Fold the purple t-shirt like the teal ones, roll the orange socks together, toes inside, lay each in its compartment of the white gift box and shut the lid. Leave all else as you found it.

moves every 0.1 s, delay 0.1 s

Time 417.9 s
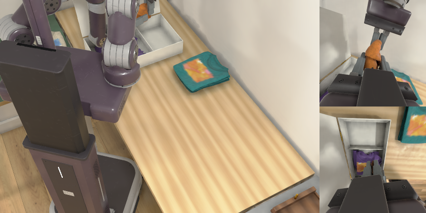C551 R486767599500600500563500423009e476671543 L481766594577500564563489423042e432697555

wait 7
L499499499500500500503
L499499499499500499510
L498499499497500497500
L498500499495500496508
L498500498494500496500
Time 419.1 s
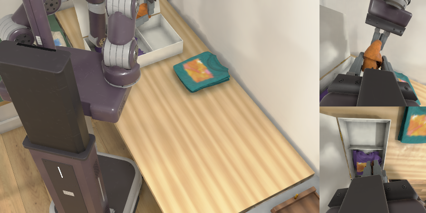C551 R486767599500600500563500423009e476671543 L481766594577500564563484424060e432698555

L498500498494500495507
L498500498493500494500
L498500498493500493503
L498500498493500493500
L498500499492500494500
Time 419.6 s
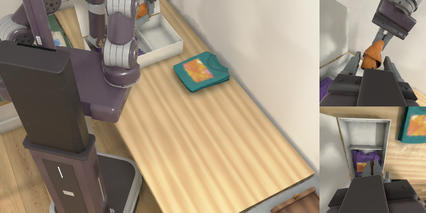C551 R486767599500600500563500423009e476671543 L480766594577500564561469427070e432698555

L498499499492500493500
L498499499491500492500
L499500499490500492500
L499499499489500491497
L499499499488500490500
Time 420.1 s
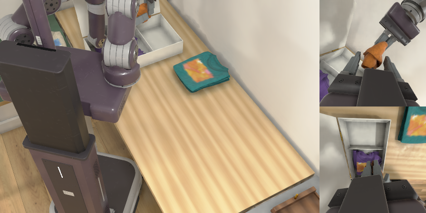C551 R486767599500600500563500423009e476671543 L480766594577500564555449434070e432698555

L499499499488500490497
L499499499490500491500
L499499499492500493500
L499500499494500495500
L499499499495500496500
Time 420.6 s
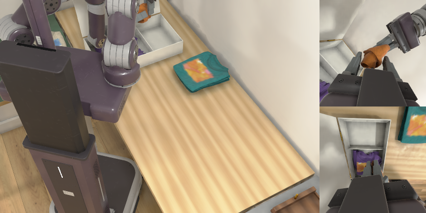C551 R486767599500600500563500423009e476671543 L480766593577500564546430445064e432698554

hold
L499499499500500499497
L499499499500500500497
L499499499500500500496
hold
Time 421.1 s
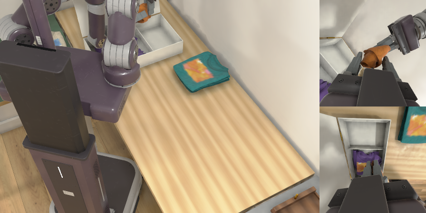C551 R486767599500600500563500423009e476671543 L480766593577500564544427448058e432698554

L499500499500500500494
hold
L499499499500500500494
hold
L499499500501500500493
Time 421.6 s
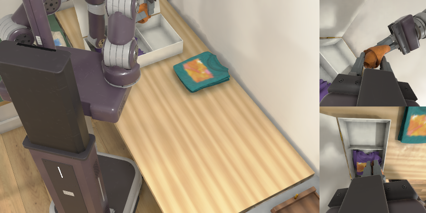C551 R486767599500600500563500423009e476671543 L480766593577500564544427448046e432698554

hold
hold
L499499499
L499499499500500500494
hold
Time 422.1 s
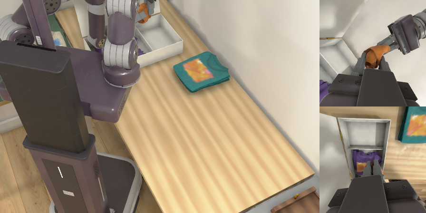C551 R486767599500600500563500423009e476671543 L480766593577500564544427447033e432698555

L499499499
hold
L499499499500500500496
hold
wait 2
L499499499500500500497
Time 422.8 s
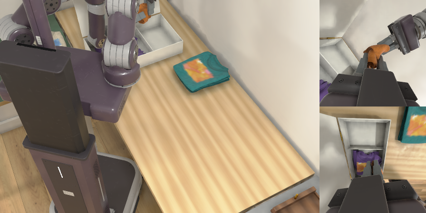C551 R486767599500600500563500423009e476671543 L480766593577500564544427447030e432698554

L499499499500500500508
hold
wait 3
L499499499500500500497
L499499499500500500506
L499500499501500501500
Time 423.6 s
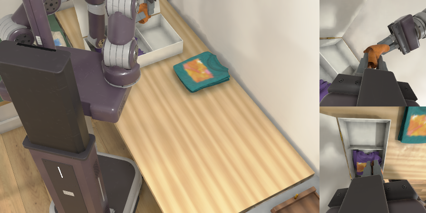C551 R486767599500600500563500423009e476671543 L480766593577500564544427447025e432698554

L499500499502500501496
L499499499502500502500
L499499499502500502497
L499499499502500502500
L499500499502500501497
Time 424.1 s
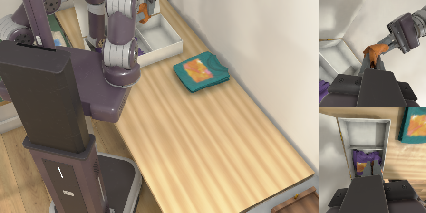C551 R486767599500600500563500423009e475671543 L480766593577500564546430445017e432698554

hold
L499500500501500501500
hold
hold
hold
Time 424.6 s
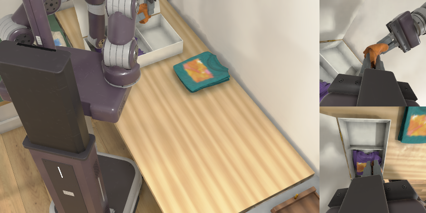C551 R486767599500600500563500423009e475671543 L480767593577500564547432444015e432698555

hold
hold
hold
hold
hold
hold
hold
L499499499
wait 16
L499499499500500500494
hold
L499500499500500500494
L499500499500500500494
L499499499500500500495
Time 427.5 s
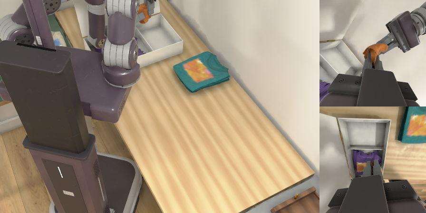C551 R486767599500600500563500423009e475671543 L480767593577500564547432443010e432698554

L499499499500500500495
L499500499500500500495
hold
hold
L498499500
hold
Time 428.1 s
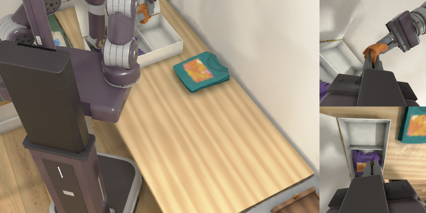C551 R486767599500600500563500423009e475671543 L480767593577500563547432443010e432699554

hold
R499498499500500500507
hold
R499498499500500500511
hold
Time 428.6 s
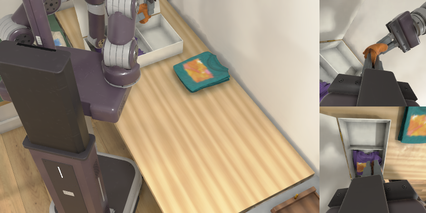C551 R486767599500600500563500423021e475671543 L480767593577500564547432443010e432698555

hold
hold
R499499499500500500519
hold
R499499499500500500519
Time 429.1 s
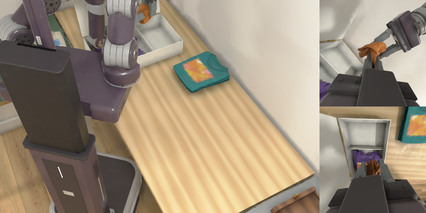C551 R486767599500600500563500423040e475671543 L480767593577500564547432443010e432698555

hold
R499498499500500500515
hold
R499498499500500500506
R499499499
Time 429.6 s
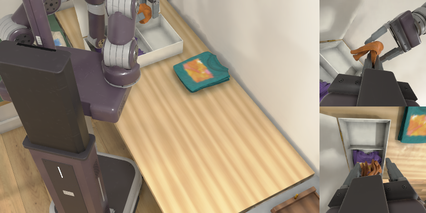C551 R486766599500600500563500423080e476670542 L480767593577500564547432443010e432698555

hold
hold
hold
hold
hold
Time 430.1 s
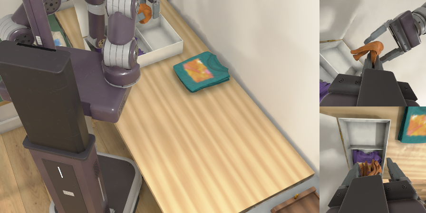C551 R486766599500600500563500423080e476670543 L480767593577500564547432443010e432698555

R498499499
hold
hold
hold
hold
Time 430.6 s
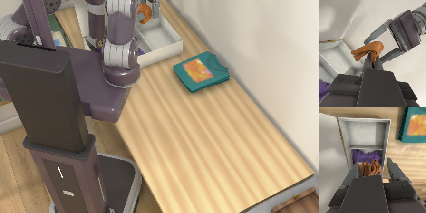C551 R486766599500600500563500423080e475670543 L480767593577500564547432443010e432698555

L499499499504500503500
L499499499508500506500
R498499499 L499499499510500508500
L499499499510500509500
R498499498 L499499499511500509500
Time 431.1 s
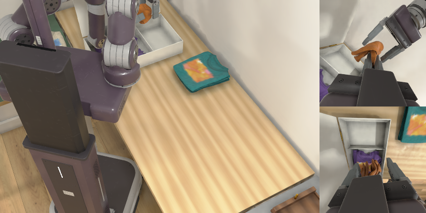C551 R486766599500600500563500423080e475670542 L480767593577500564552443437010e432699555

R498499498 L499499499512500509500
R497500498 L499499499512500510500
R497500498 L499499499512500510500
R497500497 L499499499513500511500
L499499499514500511500
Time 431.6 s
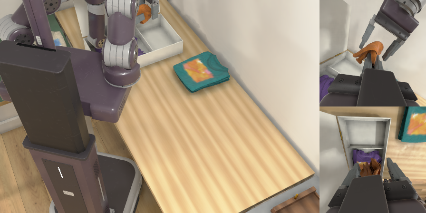C551 R485767598500600500563500423080e475670542 L480767593577500564560468427010e432698554

R498499498 L499499499514500511500
R498500498 L499499499513500511500
R497500498 L499499499514500511500
R498500498 L499499499514500512500
R498500498 L499499499514500512500
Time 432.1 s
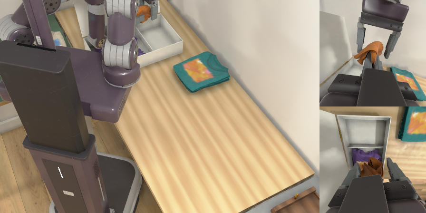C551 R484767598500600500563500423080e475670542 L480767593577500564564500423010e432698554

L499499500514500512500
R498500499 L499499500515500512500
R498500499 L499499499515500512500
L499499499515500512500
R499500498 L500499499515500511500
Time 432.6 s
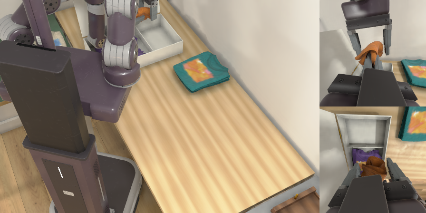C551 R484768598500600500563500423080e474670542 L480767593577501564559537428010e432698554

R499501499e500502501 L500499499515500512500e503501503
R498501499 L499499499514500512500
R498501499 L499499499514500512500
L499499499514500511500
R499500499 L499499499514500511500
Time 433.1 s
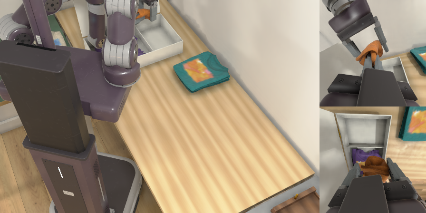C551 R483769597500600500563500423080e474670542 L480767593577501564549564440009e433698555

R499500499500500500497 L499499499514500511500
R498501499 L499499500514500511500
L499498500514500511500
R499501500 L499499499513500511500
L499499499513500511500
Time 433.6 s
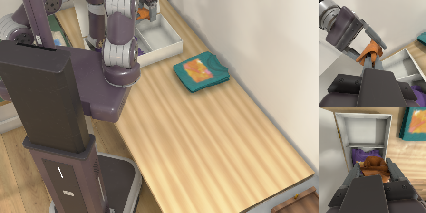C551 R483769597500600500563500423077e474671542 L480767593577500564532586461009e433698555

R499500499 L499499499513500510500
R498500499 L499499499512500510500
L499499499511500509500
L499499499511500509500
L499499499511500508500
